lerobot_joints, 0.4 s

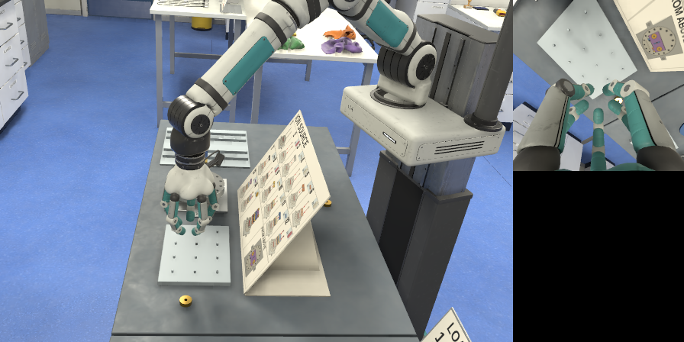R joints -14 49 81 0 49 -56, 667 156 132, -1 0 -100, 33 94 0, 34, tips 0 -25 147, 23 -8 147, 14 20 147, -15 20 147, -24 -8 147. Torso joints 803. Base. Camera 911 1027 793, -35 -79 -50, -93 37 8
{"j1.pos": -14.3, "j2.pos": 49.4, "j3.pos": 81.3, "j4.pos": 0.0, "j5.pos": 49.5, "j6.pos": -56.1, "grip.pos": 21, "thumb_x.pos": 0.0, "thumb_y.pos": -25.4, "thumb_z.pos": 146.8, "index_x.pos": 23.3, "index_y.pos": -7.5, "index_z.pos": 146.8, "middle_x.pos": 14.5, "middle_y.pos": 20.0, "middle_z.pos": 146.8, "ring_x.pos": -14.5, "ring_y.pos": 19.9, "ring_z.pos": 146.9, "little_x.pos": -23.8, "little_y.pos": -7.8, "little_z.pos": 146.7, "t1.pos": 802.7, "forward.pos": 0.0, "left.pos": 0.0, "turn_left.pos": 0.0}

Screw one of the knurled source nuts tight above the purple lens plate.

{"j1.pos": -17.8, "j2.pos": 55.5, "j3.pos": 73.9, "j4.pos": 0.1, "j5.pos": 50.4, "j6.pos": -67.4, "grip.pos": 22, "thumb_x.pos": 0.0, "thumb_y.pos": -25.1, "thumb_z.pos": 146.9, "index_x.pos": 23.7, "index_y.pos": -7.7, "index_z.pos": 147.0, "middle_x.pos": 14.6, "middle_y.pos": 20.6, "middle_z.pos": 147.1, "ring_x.pos": -14.8, "ring_y.pos": 20.4, "ring_z.pos": 147.2, "little_x.pos": -24.3, "little_y.pos": -7.8, "little_z.pos": 146.9, "t1.pos": 802.7, "forward.pos": 0.0, "left.pos": -0.1, "turn_left.pos": 0.0}
